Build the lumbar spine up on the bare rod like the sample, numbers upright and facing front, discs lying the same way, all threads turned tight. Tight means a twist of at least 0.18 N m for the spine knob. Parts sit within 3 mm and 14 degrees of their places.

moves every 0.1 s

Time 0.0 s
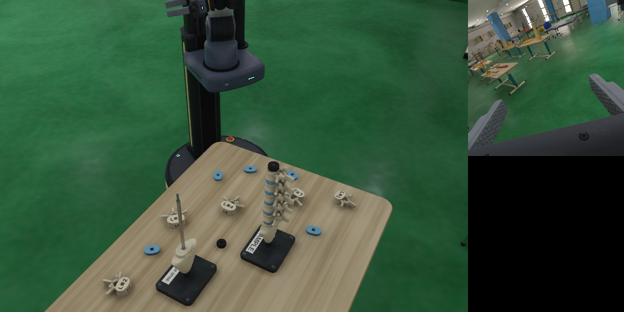C540 R442653634403513482483512598110e483610720

hold
R508503498501498500500
R520508494502495499500
R534513490504492498500
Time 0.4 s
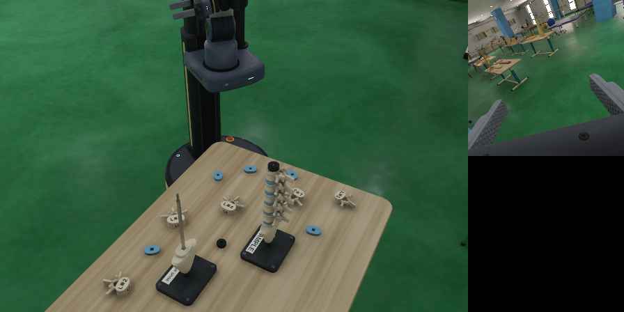C540 R448655632404514477478510597110e483610720

R544516488505490498500
R550519487505488497500
R551519487505487497500
R552519486505487497500
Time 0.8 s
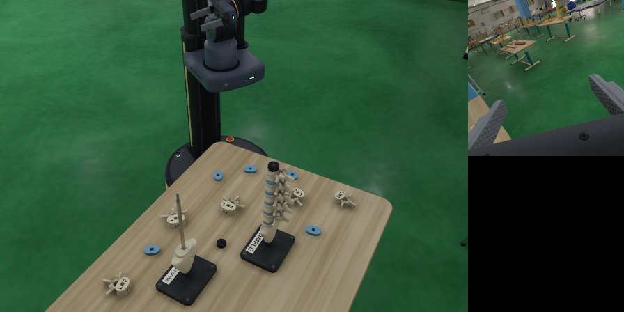C540 R470663627410519461461504592110e483609714

R551519487504488497460
R552519487504488497460
R552519488504487497461
R552519488504487497500
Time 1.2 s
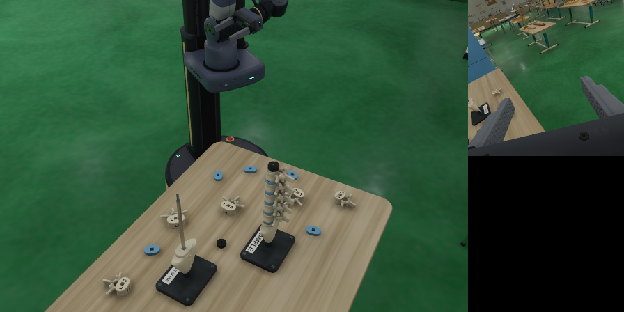C540 R493672622419525447445500584085e490610706

R552519488504487497500
R553519489504487497500
R553518489504487497500
R552519489504487497500
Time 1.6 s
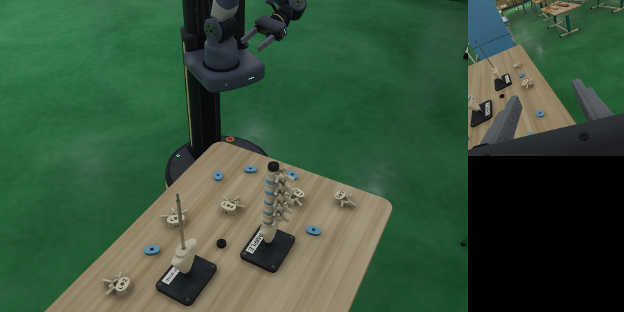C540 R516680618432532434430498572069e500611699

R553519489504487497500
R553519490504488497500
R553518490504488497500
R553519490504487498500
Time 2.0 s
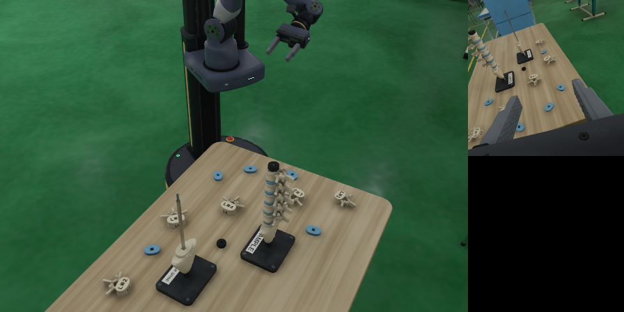C540 R540688614446538425418497558069e512615694

R553519491504487498500
R552519491504487498500
R552518491504487497500
R552518491504488498500
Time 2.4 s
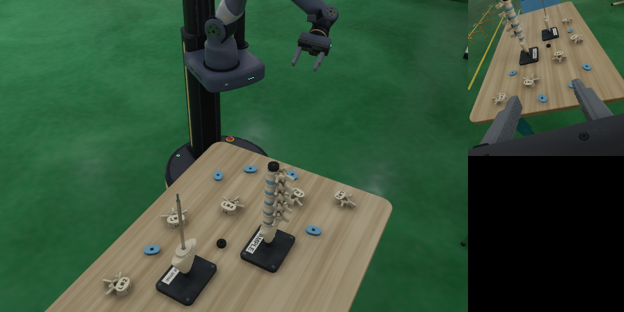C540 R563697610461544419409496542069e523620690

R553518491504488498500
R553519491505487498500
R552518492504487498500
R552519493504487498500
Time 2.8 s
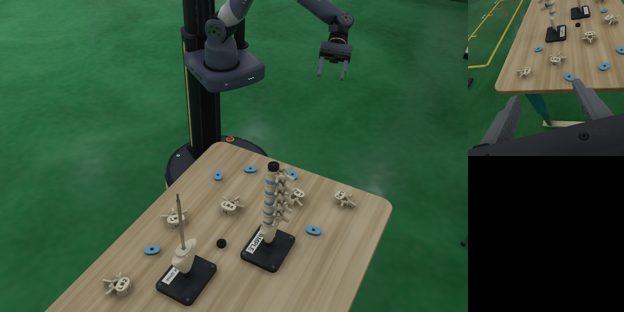C540 R587706607477550417403496524069e534628687

R553519493504487499500
R553518493504487499500
R553518493504487499500
R552518494504487498500
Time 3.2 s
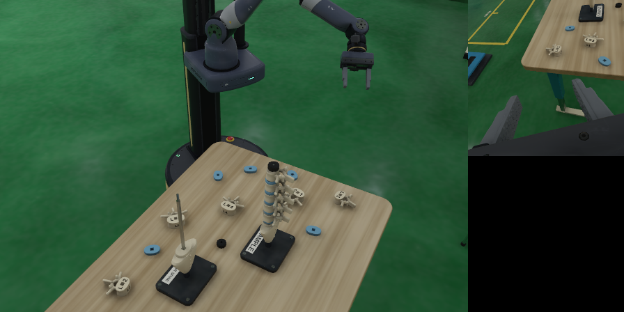C540 R611715604493556417400496505069e545638684

R552519494504486498500
R552519494504486498500
R552519494503486498500
R546516494502488498500
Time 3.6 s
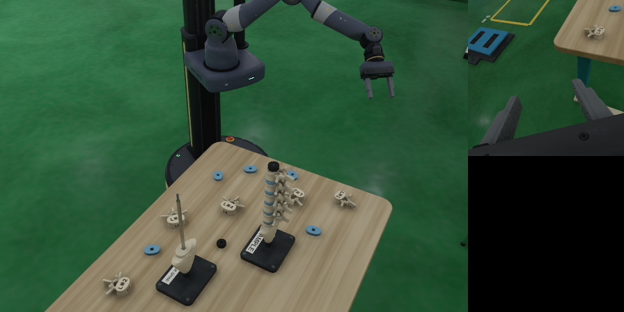C540 R634724602511561421401498485069e555651680

R537513495502490498500
R523507497501493499500
hold
R500498500500499499500
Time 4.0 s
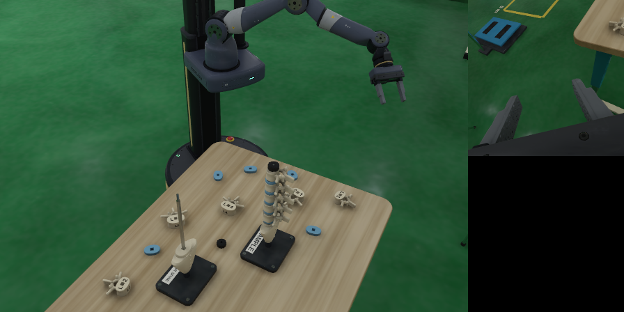C540 R642727601517562423403499478069e559659678

hold
hold
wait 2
R497498500
hold
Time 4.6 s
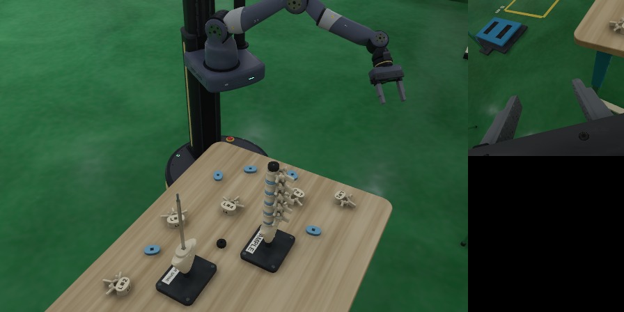C540 R642727601518562423403500477069e559658678

hold
hold
B502500496
B506501486
B511502472
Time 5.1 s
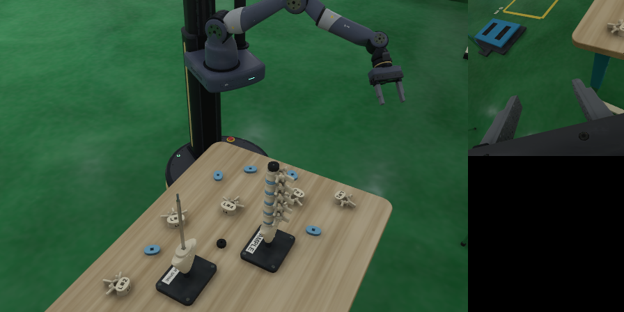C540 R640726597516561423402500479069e559658676

B517503459
B522504448
B526504439
B529504432
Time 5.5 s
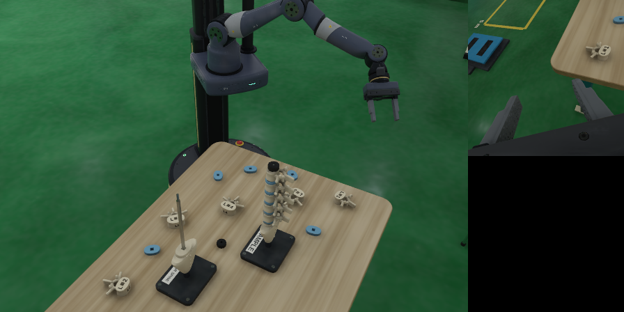C540 R625727567504562421400500494069e556658657

B530505428
B530505427
B530504427
B528504433
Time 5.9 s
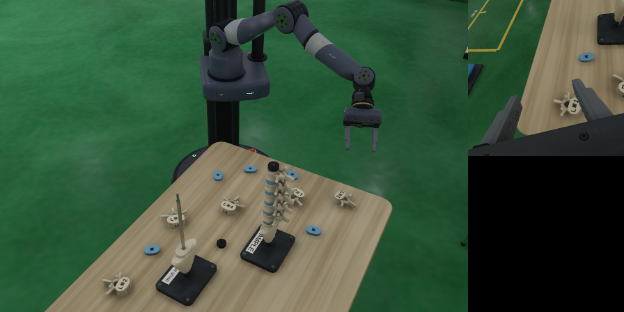C540 R594727527487562422401500516069e546658630

B524504441
B520503450
B516503462
B510502476
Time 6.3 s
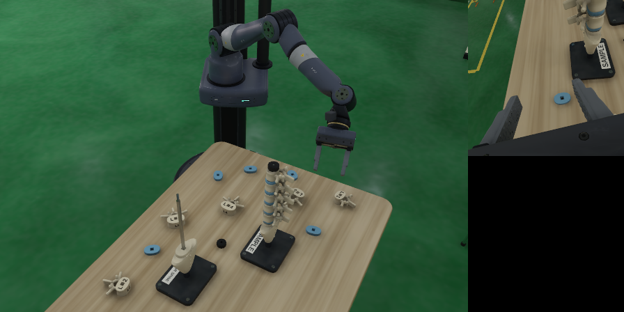C540 R567727504475562425405500531069e536658613

B504501489
hold
hold
hold
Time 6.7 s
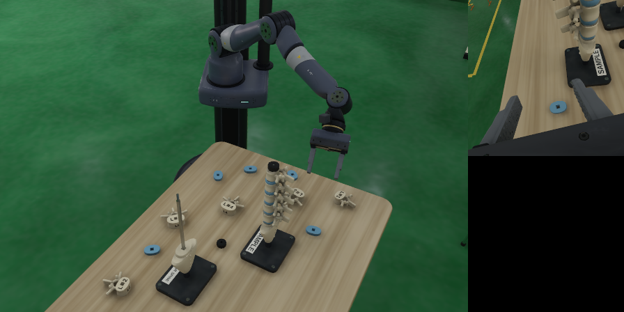C540 R564726502474562426406500533069e535658611

hold
hold
hold
R499500501
R499506501e500507500
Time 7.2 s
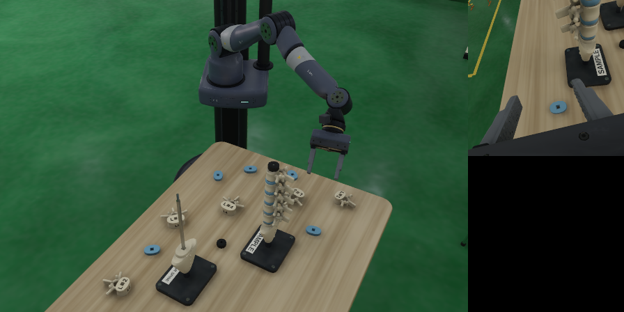C540 R564727501474562426406500533069e535658611

R499514501e500516500
R499521501e500522500
R499524501e501524499
R499523501e501523499
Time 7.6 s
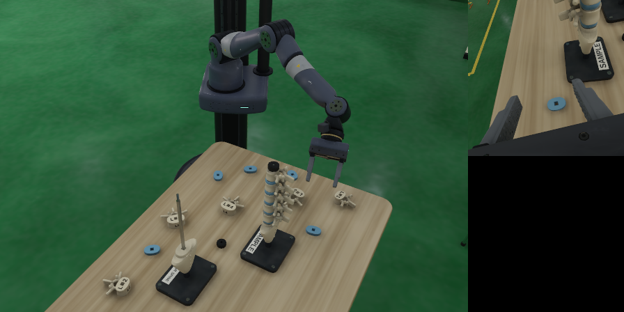C540 R564736501474562426406500533069e535667611

R499521501e501522500
R499520501e500521500
R499519501e500520500
R500517501e500519500
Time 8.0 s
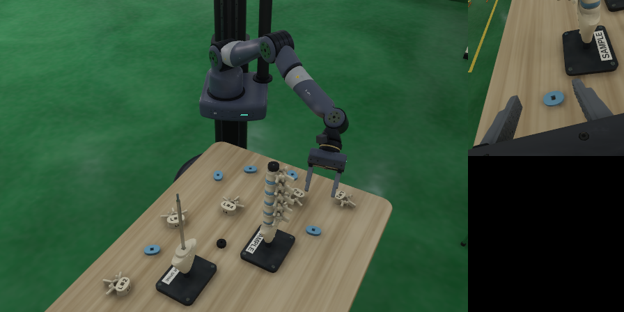C540 R564745501474562426406500533069e535676611

R500515501e500518501
R499509501e499515501
R499502501
hold
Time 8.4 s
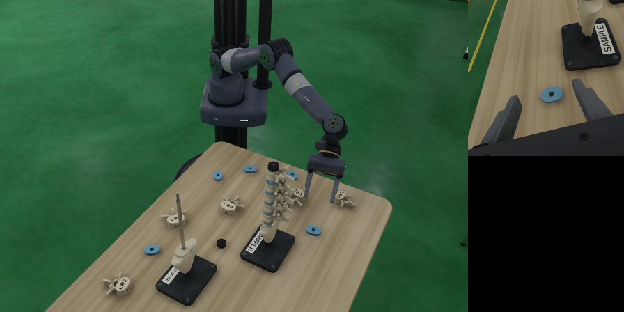C540 R564750501474562426406500533069e535682611

hold
hold
hold
R497508495
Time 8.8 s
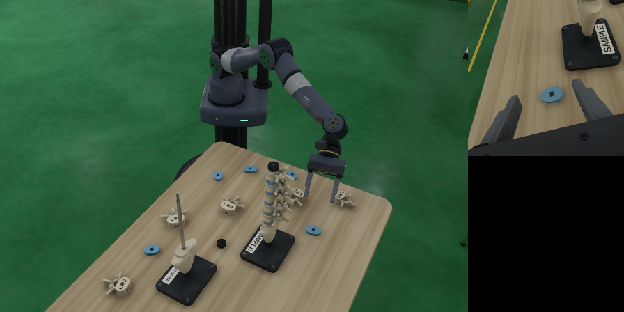C540 R564750501474562426406500533069e535682611

R496519488
R494529481
R494533478500501500500
R494532481
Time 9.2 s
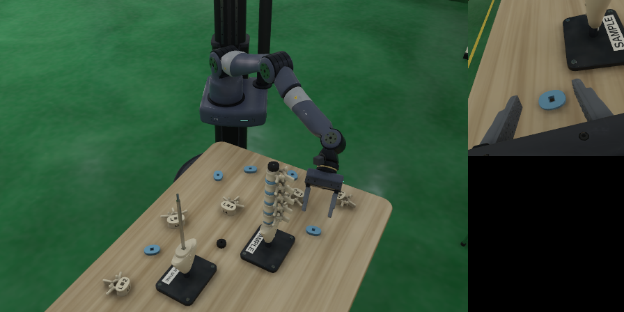C540 R562761494473562426406500534069e536694605

R496527488499500500500
R498520494
R498516497
R498511498
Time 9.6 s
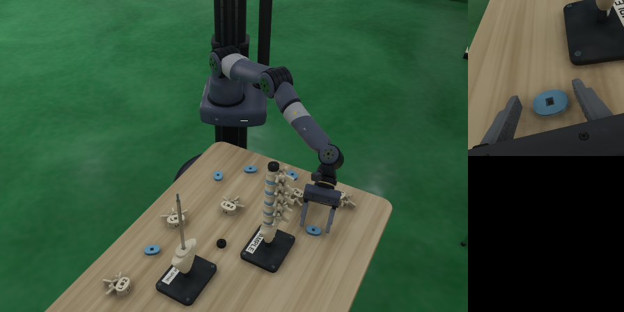C540 R561772490473561426406500534069e536705602

R498506499
R499501500
hold
hold
R499499501500500500473
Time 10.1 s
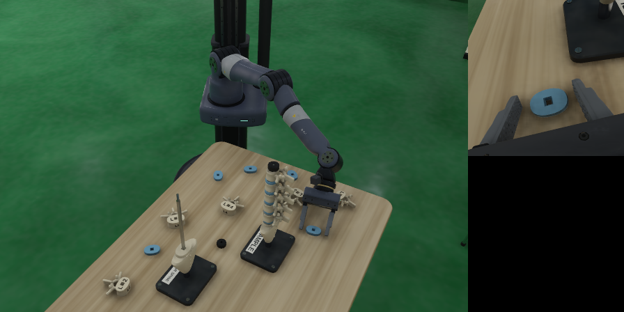C540 R560774489473561426406500534069e536706601

hold
hold
hold
hold
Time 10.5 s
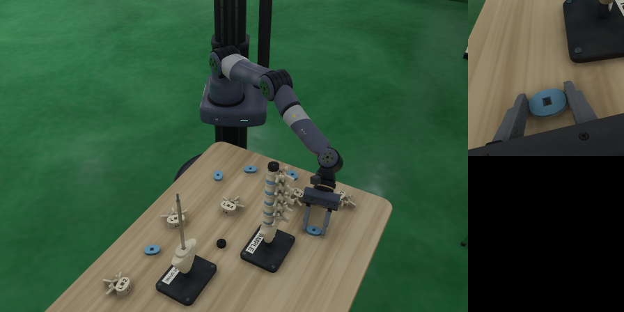C540 R560774489473561426406500534048e536706601

hold
hold
R500499501500500500494
hold
hold
R499499501
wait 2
R499487501
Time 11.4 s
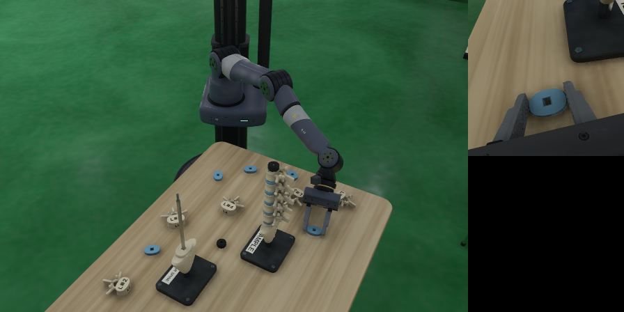C540 R561774489473561426406500534047e536707601

R496475502
R486467507
R474466513500499501500
R465466518499498502500
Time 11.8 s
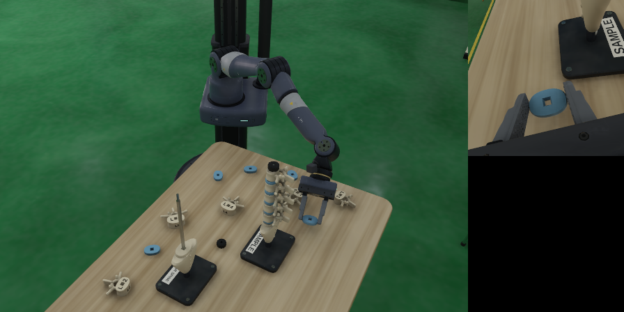C540 R555762492473561425406499533047e532692604

R460469521499497502500
R458472523498496501500
R457473525498495500500
R457475526498494499500
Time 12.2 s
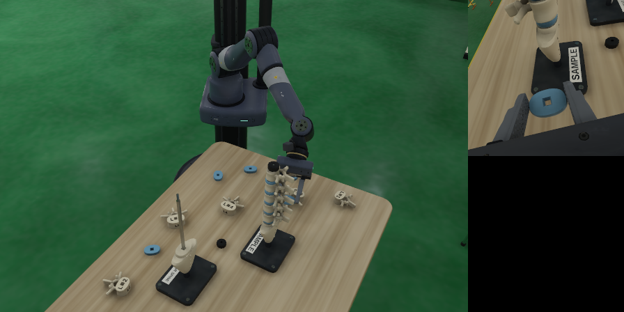C540 R537749501477558422404499527047e521668613

R458476526498494499500
R458476526498494499500
R457475525498494499500
R456475525498494499500
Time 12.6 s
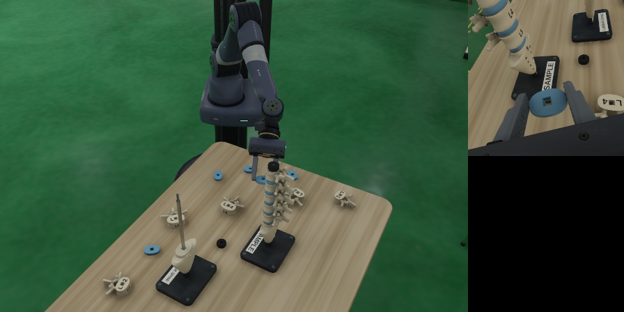C540 R519738512486556418402502517047e507652624

R457475525498495499500
R458475525498496500500
R458475525498496500500
R457475524498496500500
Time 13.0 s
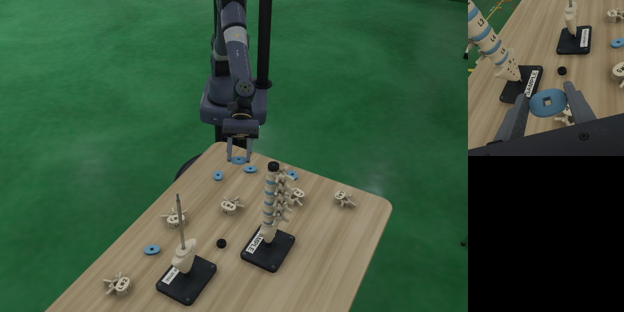C540 R501727522493554416401503510047e496642638

R457475524498497500500
R460476524498498500500
R464478522498498501500
R464477522499498501500
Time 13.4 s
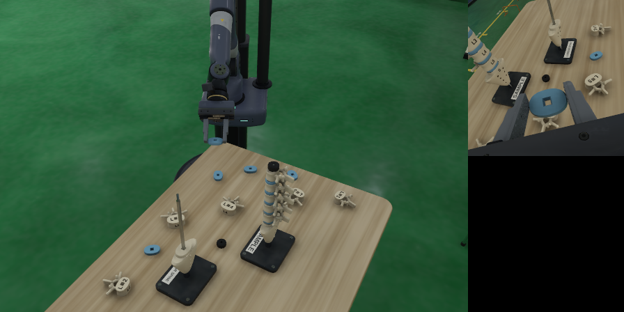C540 R483717532497551414400503505047e489637652

R461476524501498501500
R459475526
R457474527503499501500
R459473527504499501500
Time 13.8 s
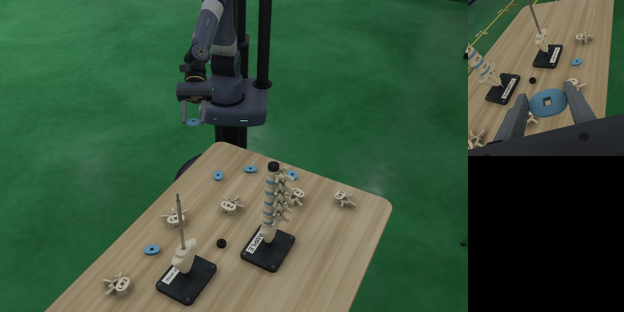C540 R466706543499553415400503503047e487634665

R459472526504500501500
R460472525504501501500
R461472525505501501500
R465475523505502501500
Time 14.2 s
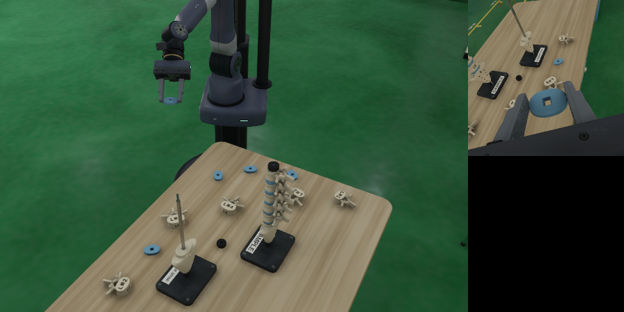C540 R448693554498559419400501503047e488633674

R471479519504502501500
R482486511502501501500
R493494504
hold
